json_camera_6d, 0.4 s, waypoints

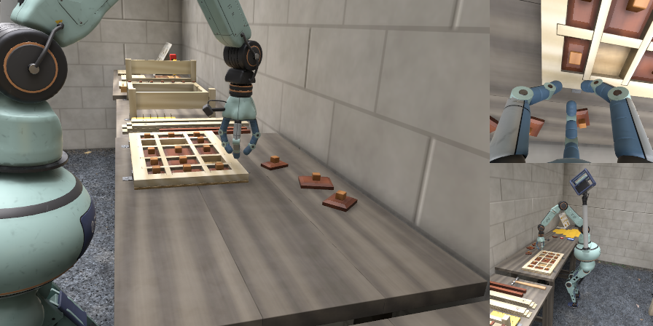R -19 -33 1103, -6 94 33, 8 -33 94, 35, tips 0 -25 146, 22 13 146, -22 13 146. Base. Camera 388, 4 -95 -32
{"arm": {"position": [-0.019, -0.033, 1.103], "rotation": [-0.995, -0.081, 0.060, 0.083, -0.326, 0.942], "gripper": 0.035, "thumb": [0.000, -0.025, 0.146], "index": [0.022, 0.013, 0.146], "middle": [-0.022, 0.013, 0.146]}, "base": [0.000, 0.000, 0.000]}

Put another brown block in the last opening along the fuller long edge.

{"arm": {"position": [0.100, -0.003, 1.026], "rotation": [-0.943, -0.145, 0.299, 0.329, -0.289, 0.899], "gripper": 0.035, "thumb": [0.000, -0.025, 0.146], "index": [0.022, 0.013, 0.146], "middle": [-0.022, 0.013, 0.146]}, "base": [0.000, 0.000, 0.000]}
